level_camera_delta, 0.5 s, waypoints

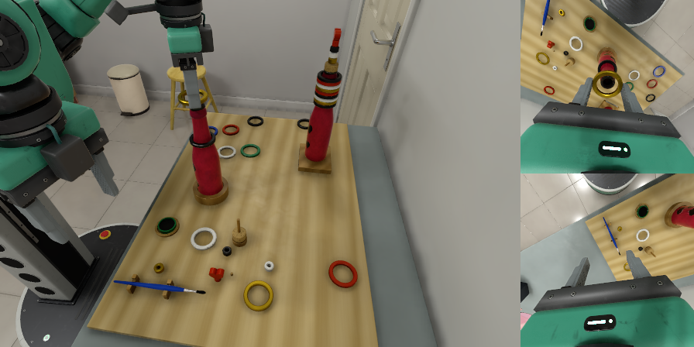R -221 278 228, 1 100 0, 38 -1 92, 71. L -124 252 486, -1 100 1, -23 -1 97, 54. Base. Camera 542, 0 69 73, 100 -1 0

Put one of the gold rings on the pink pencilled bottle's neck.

R500500500500500500500 L505539504500500500490 B500500500
